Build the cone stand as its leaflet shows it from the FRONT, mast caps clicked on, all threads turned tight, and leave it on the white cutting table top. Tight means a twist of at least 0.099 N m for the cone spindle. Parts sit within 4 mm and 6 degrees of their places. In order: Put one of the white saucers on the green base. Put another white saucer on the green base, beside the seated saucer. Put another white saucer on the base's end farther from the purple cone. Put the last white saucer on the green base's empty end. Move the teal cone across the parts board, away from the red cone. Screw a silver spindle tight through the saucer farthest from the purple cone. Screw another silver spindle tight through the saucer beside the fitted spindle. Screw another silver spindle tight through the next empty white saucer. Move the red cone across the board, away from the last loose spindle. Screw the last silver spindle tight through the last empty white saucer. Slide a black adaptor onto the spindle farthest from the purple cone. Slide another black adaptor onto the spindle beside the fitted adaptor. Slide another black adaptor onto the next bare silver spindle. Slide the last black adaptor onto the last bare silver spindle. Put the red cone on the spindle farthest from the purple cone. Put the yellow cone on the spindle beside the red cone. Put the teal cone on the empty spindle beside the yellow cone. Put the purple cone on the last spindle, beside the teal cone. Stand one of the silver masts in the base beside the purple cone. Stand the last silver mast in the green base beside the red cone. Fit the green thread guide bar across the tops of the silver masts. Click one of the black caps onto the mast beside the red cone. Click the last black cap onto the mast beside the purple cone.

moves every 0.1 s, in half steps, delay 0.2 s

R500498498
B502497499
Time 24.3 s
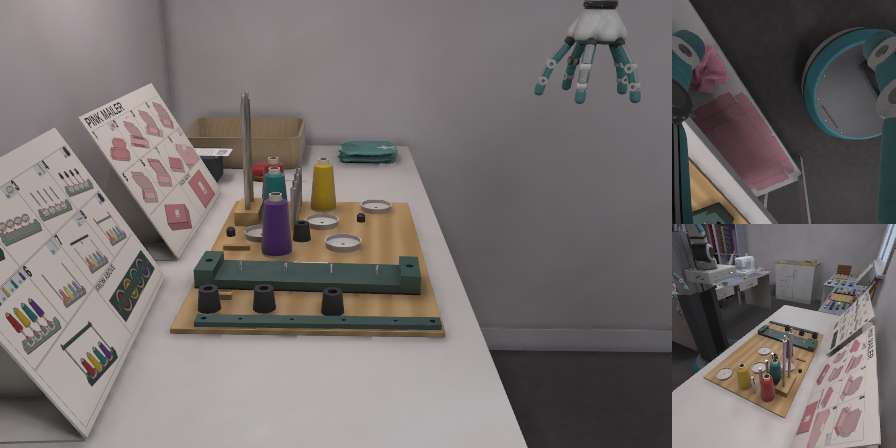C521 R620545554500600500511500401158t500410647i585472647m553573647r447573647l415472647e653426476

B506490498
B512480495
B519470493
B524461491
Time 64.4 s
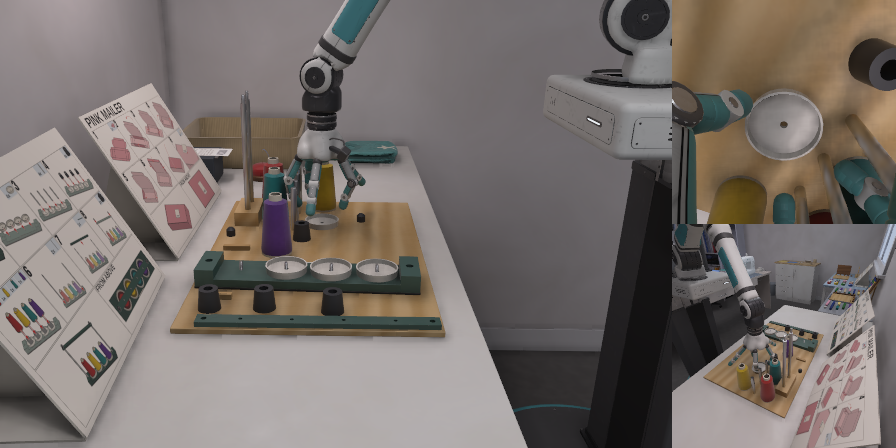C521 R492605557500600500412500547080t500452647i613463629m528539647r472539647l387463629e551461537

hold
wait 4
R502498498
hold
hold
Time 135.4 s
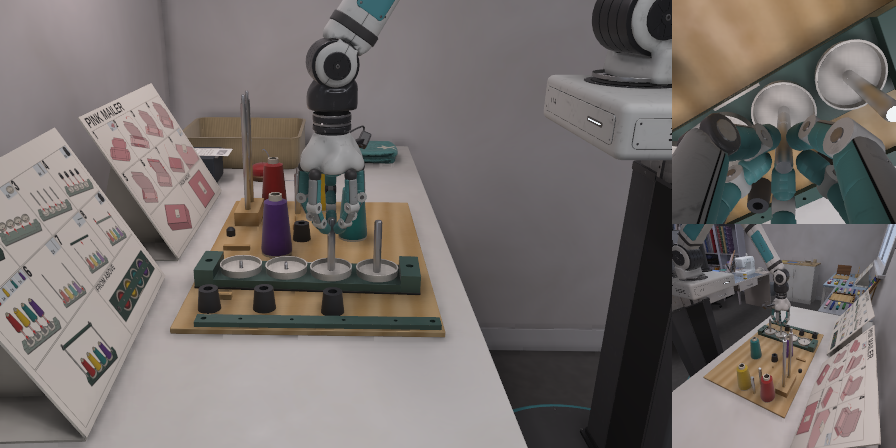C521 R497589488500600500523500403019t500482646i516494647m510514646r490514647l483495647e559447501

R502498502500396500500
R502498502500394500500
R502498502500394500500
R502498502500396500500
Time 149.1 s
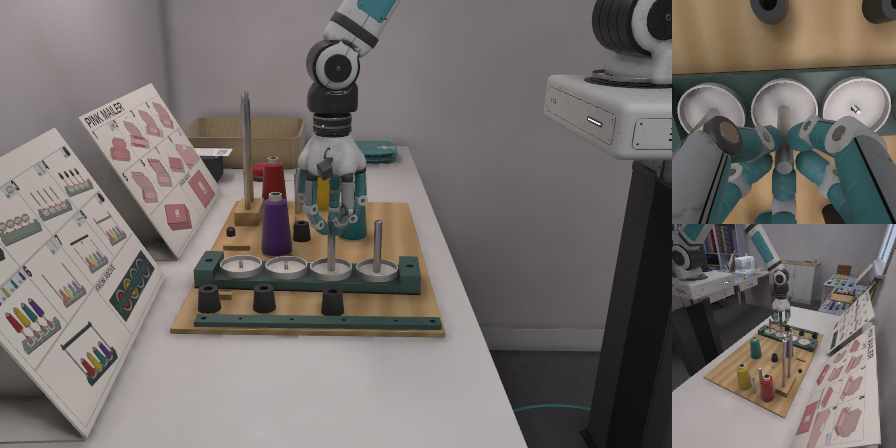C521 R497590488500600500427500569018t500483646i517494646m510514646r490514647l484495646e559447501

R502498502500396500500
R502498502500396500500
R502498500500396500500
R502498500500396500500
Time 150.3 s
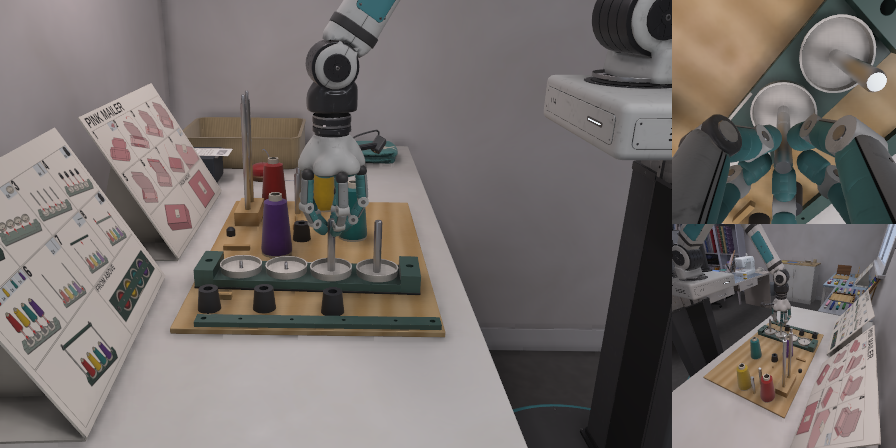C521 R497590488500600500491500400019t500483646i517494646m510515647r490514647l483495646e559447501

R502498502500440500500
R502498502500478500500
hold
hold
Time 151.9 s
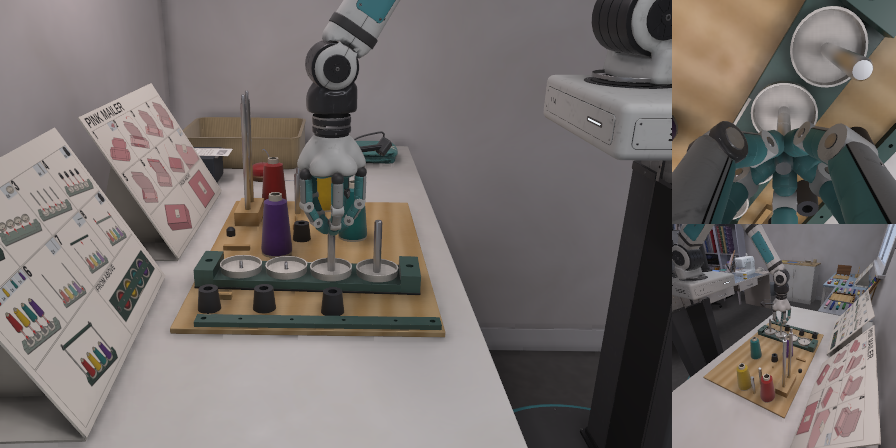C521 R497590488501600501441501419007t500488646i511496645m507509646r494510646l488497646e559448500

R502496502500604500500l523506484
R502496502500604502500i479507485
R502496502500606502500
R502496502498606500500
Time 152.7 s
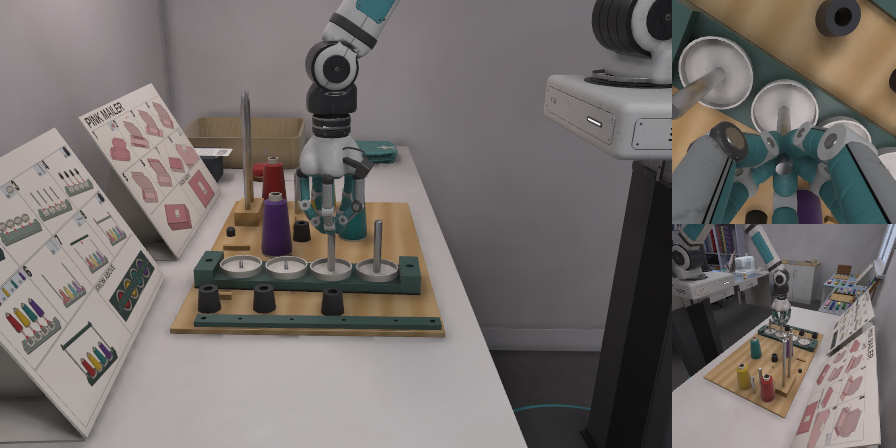C521 R497590488500600500419500559007t500488645i511496645m507509646r494510646l489497646e559448501

R502496502500604500500
R502496500500604500500
R504496501502604502500
R504496501502602502500
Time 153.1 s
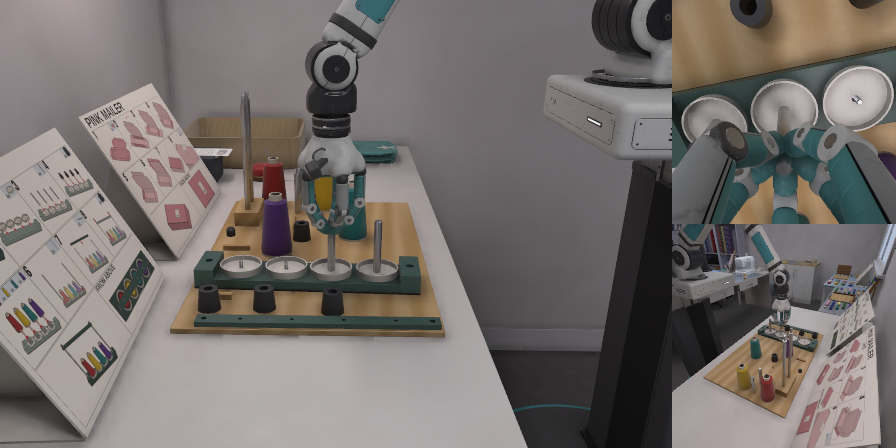C521 R497590488501600500484500599007t500488645i511496645m507508646r494510646l489498646e559448501

R502496502500588500500i479509485m483481482r512480484l522505485
R502494502498574500500
R502494502500568500500t500517489r510479484l523503485
R502496502500566500500t500514491i483509487m483484485r508481487l519501488
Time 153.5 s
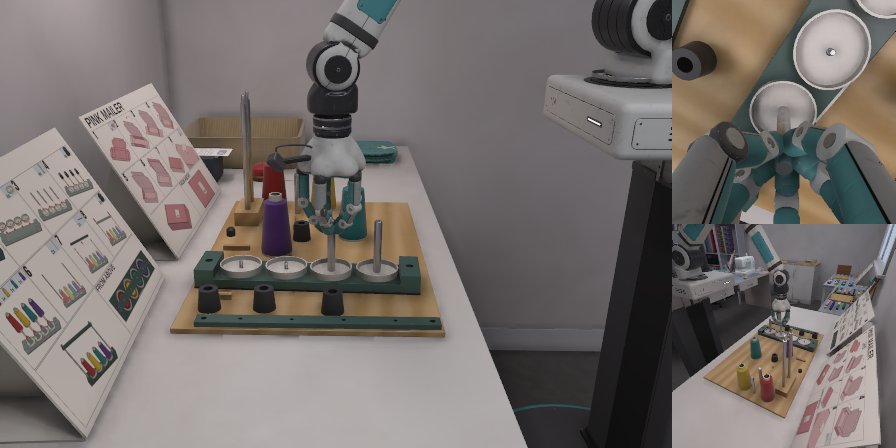C521 R497590488500600500551500586007t500489645i510495645m508508646r495510645l489499646e559448501

R502496500500564500500t500512493i487509490m485488488r505484490l516499491
R502494502500560500500t500513492i484510488m483486486r506481488l518499489
R502494502500538500500t500515490i482512486m481485484r507479486l521499487
R502496500500516500500t500517489i481514485m479484482r508477484l524499485
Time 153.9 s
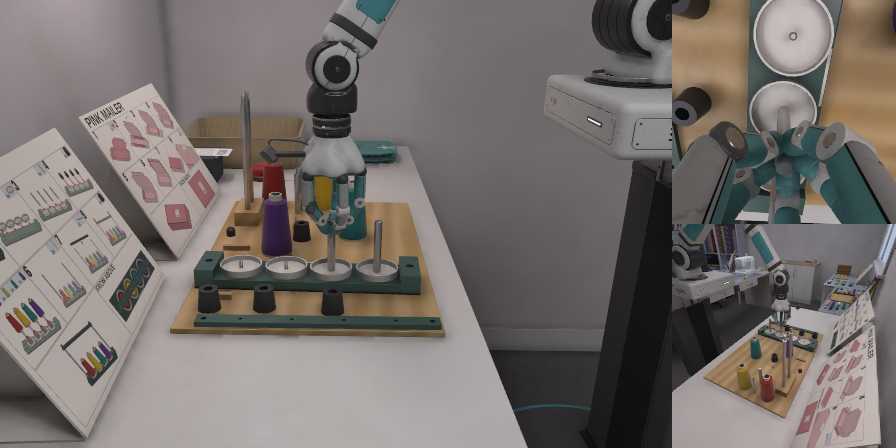C521 R497590488500600500585500553008t500488646i510494645m509507646r496511645l488499646e559448501

Rr507477484l524497485
Rm478485482
Rt500513492i485511489m486486487r508484489l518498489
Rt500505498i495504497m494496497r502494497l506499497
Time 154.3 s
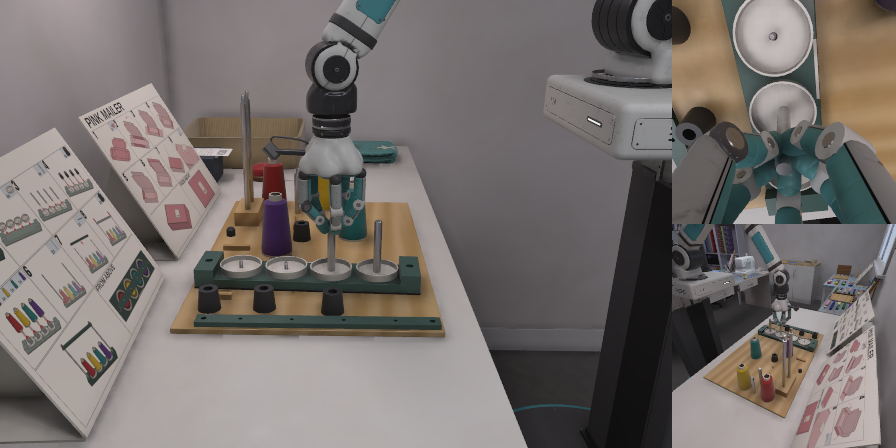C521 R497590488501600500591499542007t500488645i510494645m509506646r497511645l489500645e559448501

Rt500499500i500499500m500501500r499500500l499500500
R502496502500502500500r499500500
Rt500499499i500500499m500501499r499500499
R502496502500502500500i500500499r499500499l500499499
Rt500498499i502499499m501502499r498502499l498499499
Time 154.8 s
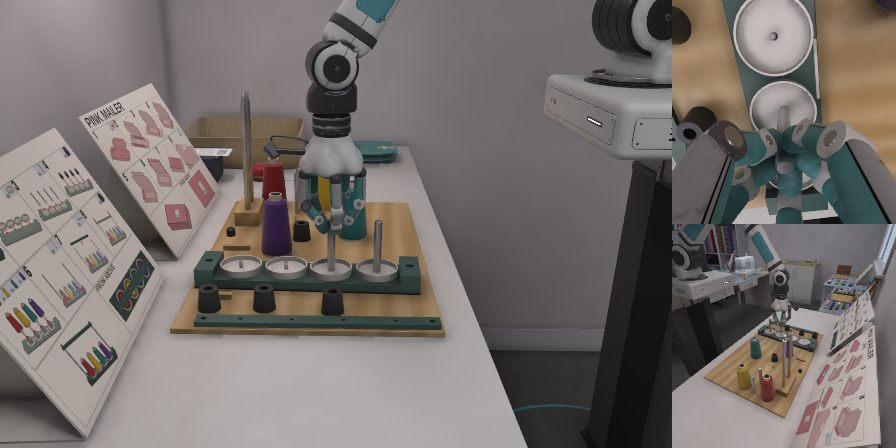C521 R497590488501600500591499541012t500486646i512493646m511508646r496513646l487500646e559448501

Rr498502500l497498500
R504492503t500499500i501500500m501502500
R501468504500496502500t500499501i502501501m500503501r497501501l498498501
R500448510500490502500t500498501i502501501m499504501r497500501l499497501
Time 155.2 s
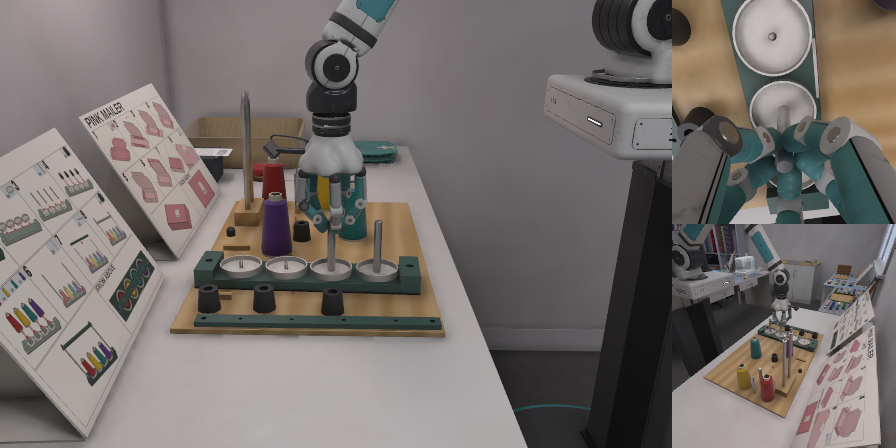C521 R497589488501600500591499541016t500484645i514492645m512510645r494515645l484498645e559447501

R497446528500478500500i502501501r497500501
R494456548500464498500i502501501r497500501l499498501
R486472573500444498500m500502500
R481488590500428500500
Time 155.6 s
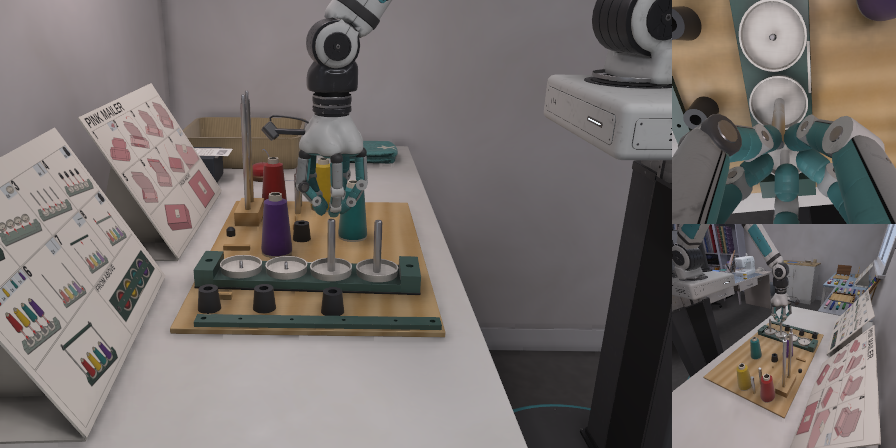C521 R496580492500600500586500552019t500483646i516494646m511513646r491515646l484496646e564442504

R481498600500422500500l500499500
R481502604500418500500
R481504604500418500500
R481506604500418500500
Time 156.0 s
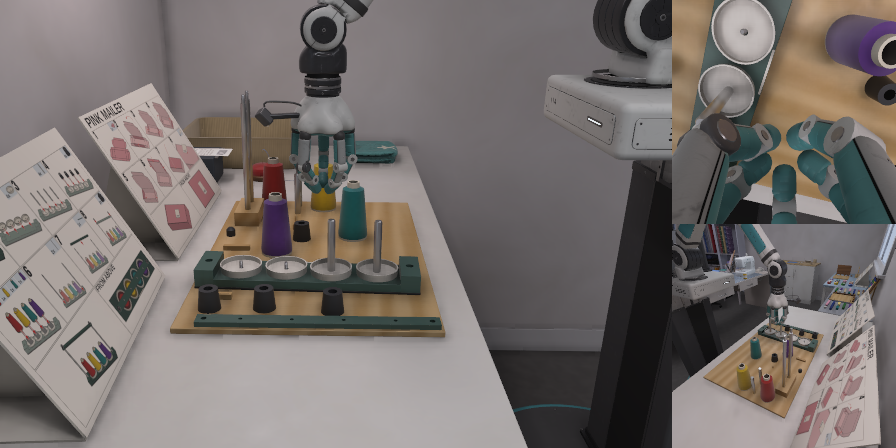C521 R492578511500600500548500588020t500482646i516494647m511515646r490515647l483495647e563443514

R481504604502418500500
R481504604502416500500
R481506602500416500500
R479504602500418500500
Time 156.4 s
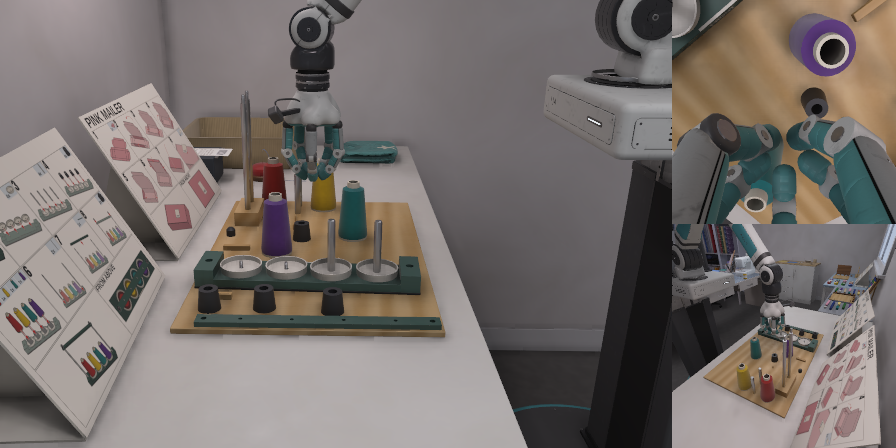C521 R487579536500600500480500598020t500482646i516494647m511515646r490515647l483495647e560447524

R479504602502418502500
R481506600502418500500
R482510596500422500500
R483514588500430500500
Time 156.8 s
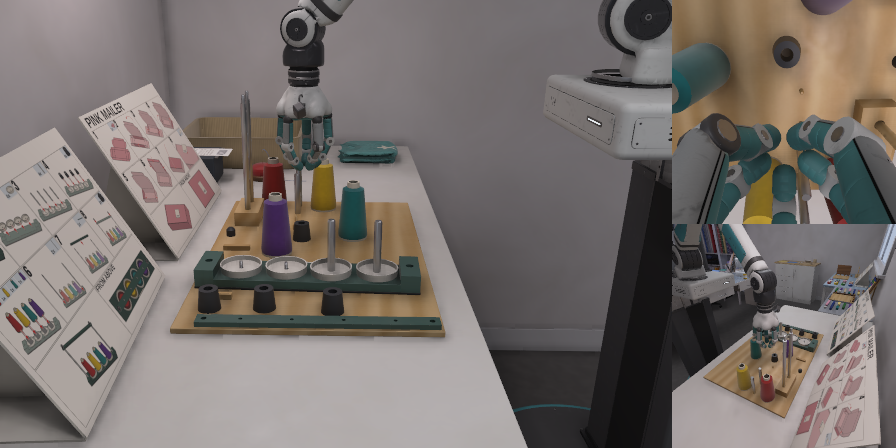C521 R482581558500600500428500569020t500482646i516494647m511515646r490515647l483495647e556453534

R487522569502444500500
R492524547502460500500
R498516524502480502500
R501504508
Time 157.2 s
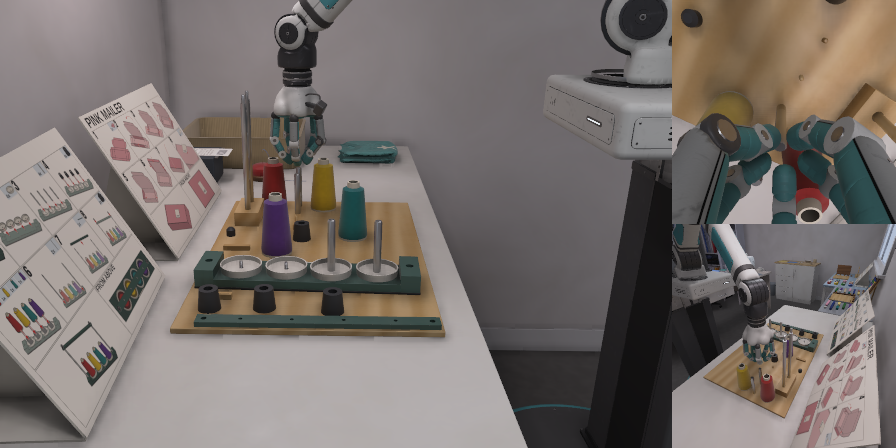C521 R479585573501600500406501535020t500482646i516494647m511515646r490515647l483495647e553461542

hold
R502498498500500500500
R502498498
hold
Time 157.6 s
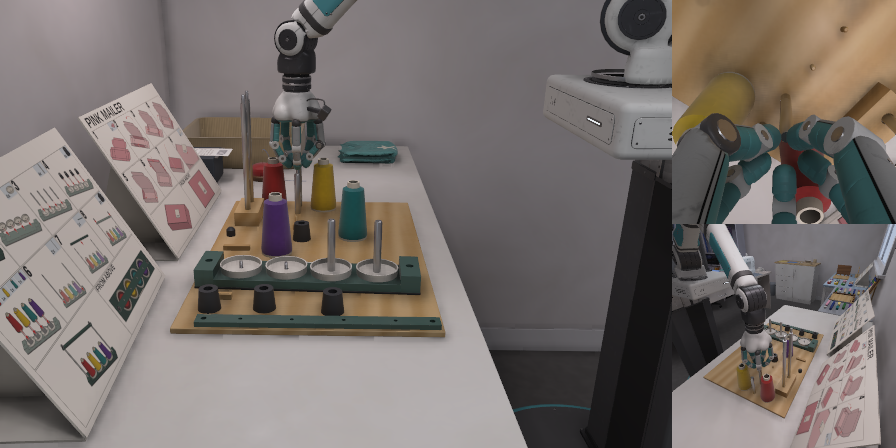C521 R479586575500600500405500530020t500482646i516494647m511515646r490515647l483495647e553461543

hold
hold
hold
R501498496
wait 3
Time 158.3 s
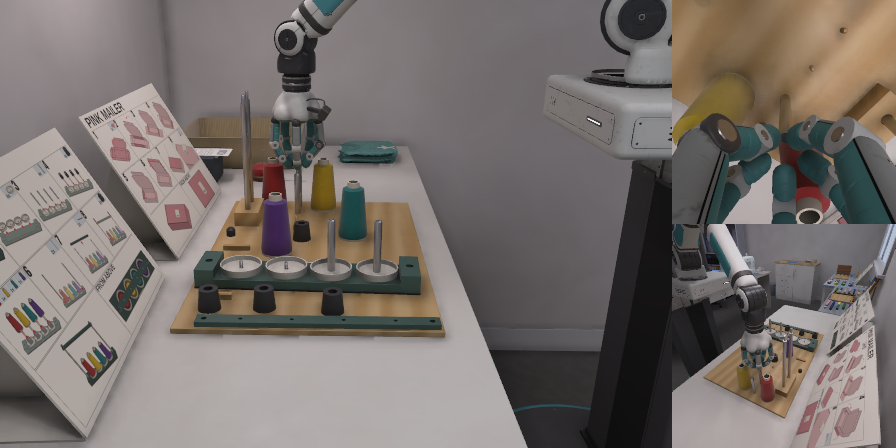C521 R479586574500600500405500530020t500482646i516494647m511515646r490515647l483495647e553461542

R502506502
R502518502
R500526502
R500528500
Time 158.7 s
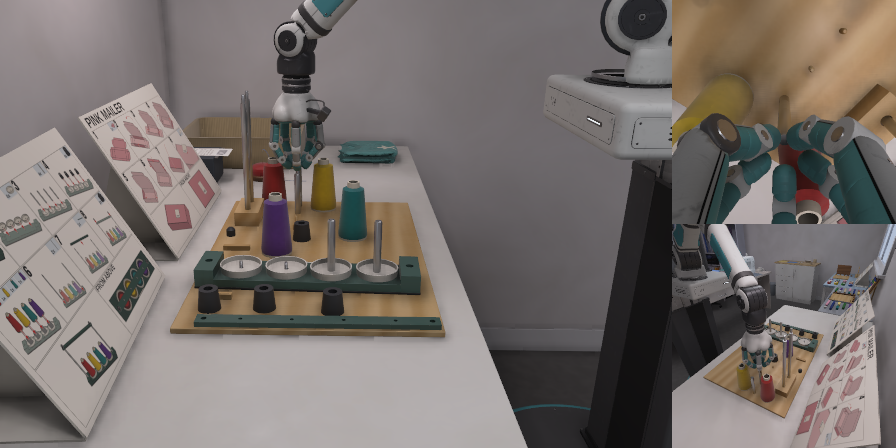C521 R479588574500600500405500530020t500482646i516494647m511515646r490515647l483495647e552462543

R502524500
R502520498
R502512500
R502502500
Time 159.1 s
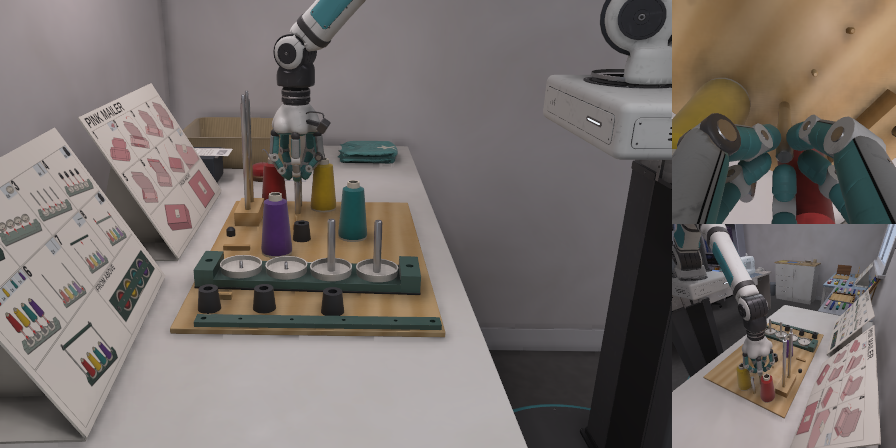C521 R478595574500600500405500530020t500482646i516494647m511515646r490515647l483495647e550466544

hold
hold
Rt500501500i498501500m499499500r501498500l502501500
Rt500504500i495502500m497497500r503496500l505502500
Rr503496500
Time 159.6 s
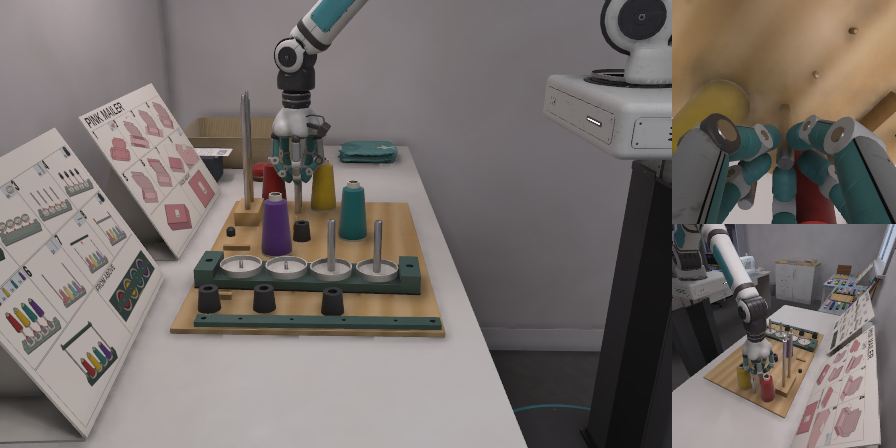C521 R478595575500600500405500530020t500483646i516494647m511515646r490514647l483495647e550466544

Rt500504501i494502500m497496501r503496500l505502500
Rt500504500i494502499m497496500r503495499l506502499
Rt500505500i499500499m497495500r500499499l501500499
Rt500503498i495502497m498496497r503496497l505501497
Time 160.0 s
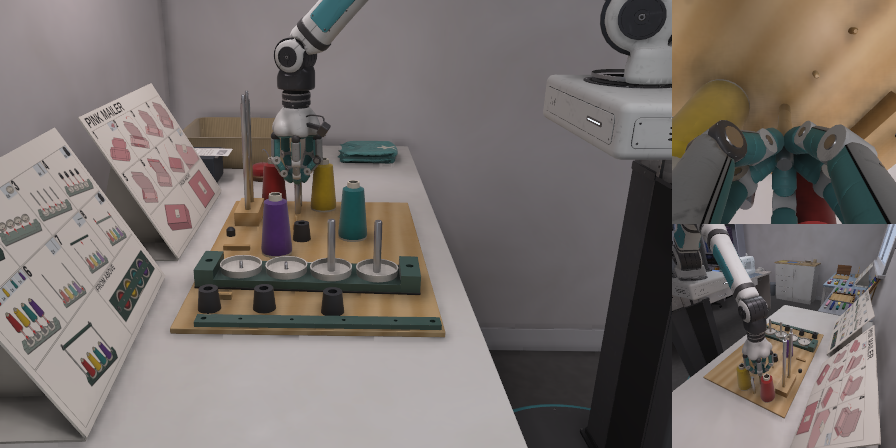C521 R478594575500600500405500530011t500487647i512496648m508511648r492511648l488496648e550466544

Rt500506496i489504493m494492494r506491494l511503494
Rt500510493i483505490m491488490r510486490l516505490
Rt500511493i482505489m491487490r510486490l517506489
R502494498t500510494i483505490l516506490
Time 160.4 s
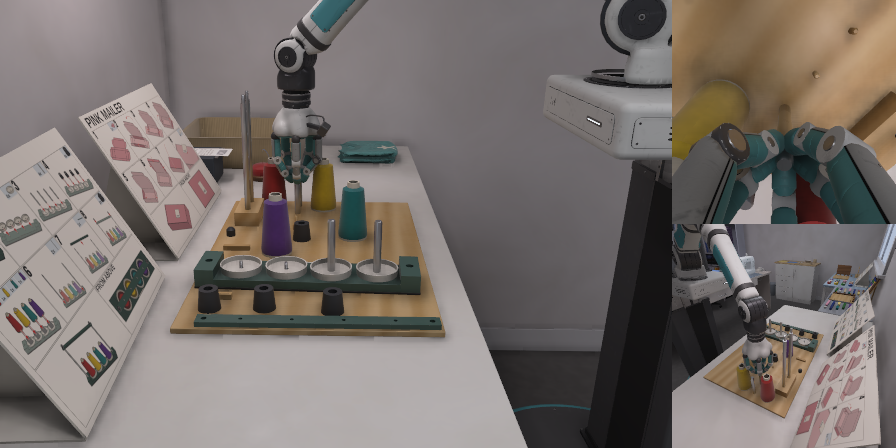C521 R478595575500600500405500530009t500488646i511497647m507510647r493510647l489496647e550466544

R503474496500498500500
R506454489500492500500
R516450464500472500500
R526458439500452500500
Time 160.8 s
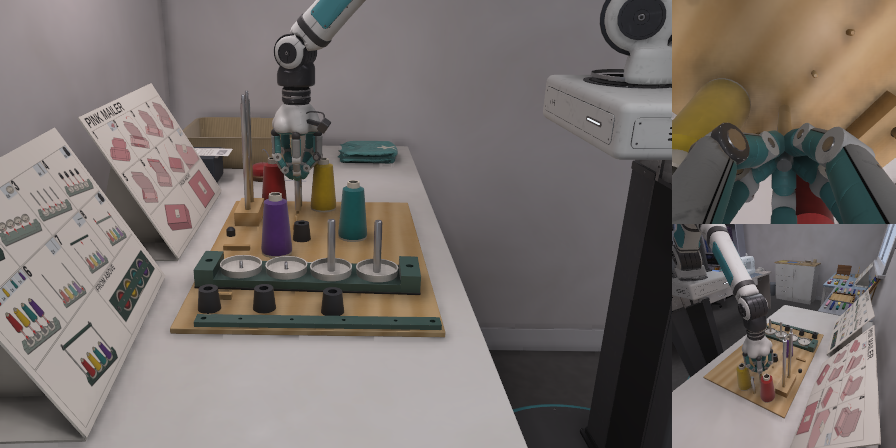C521 R479590574500600500404500528008t500489646i511497647m507510646r493510647l489497647e552463543

R529466420500438500500
R529472408500428500500
R528476403500424498500
R522478402500422498500
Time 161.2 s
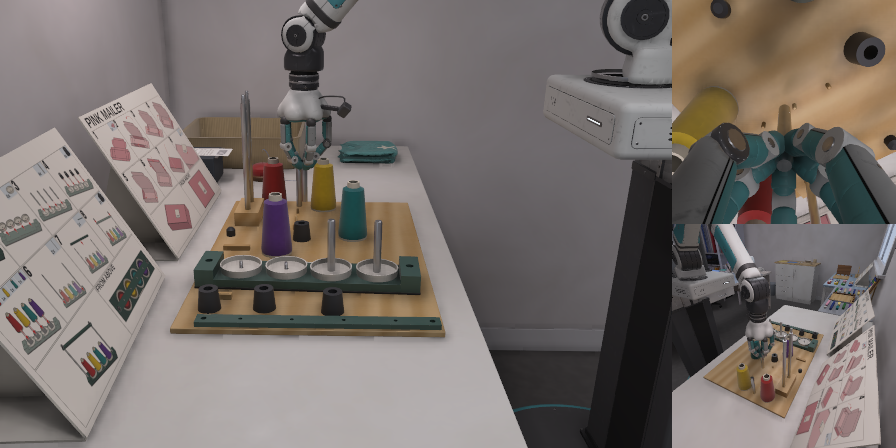C521 R484582557499600500401500484008t500489646i511497647m507510646r493510647l489497647e557452534

R516482401498422500500
R513488399498420500500
R505494397500420500500
R498496398500420500500
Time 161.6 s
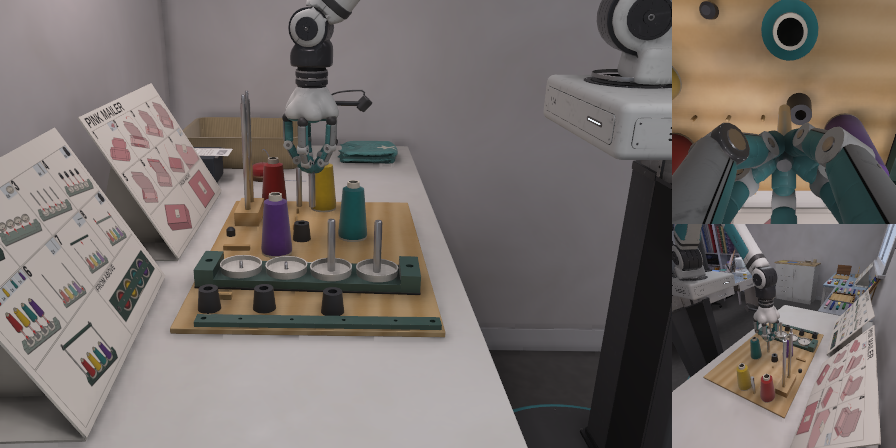C521 R488579536500600500427500432008t500489646i511497647m507510646r493510647l489497647e561446523

R492500399498420498500
R488500401498420498500
R482502402500420500500
R475502405500422502500
